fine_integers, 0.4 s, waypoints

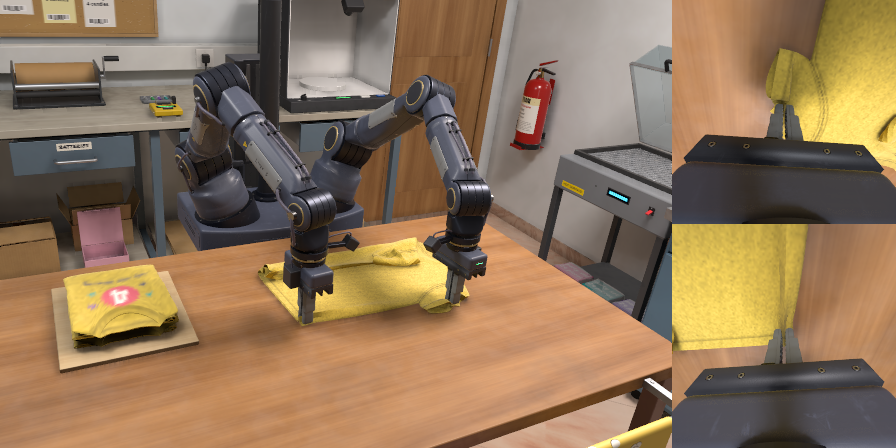R 573 -142 14, 0 0 -100, 100 9 0, 5. L 616 176 14, 1 0 -100, -100 -9 -1, 3. Base. Camera 1470 -568 672, -80 43 -42, 44 90 7
57295,-14220,1437,21212,23150,34,452,61631,17641,1442,-23106,21175,-61,338,0,0,0

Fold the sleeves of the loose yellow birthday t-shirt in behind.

57181,-14256,1071,21240,23157,-14,502,61290,17597,1159,-23176,21240,-36,0,-8,-3,0
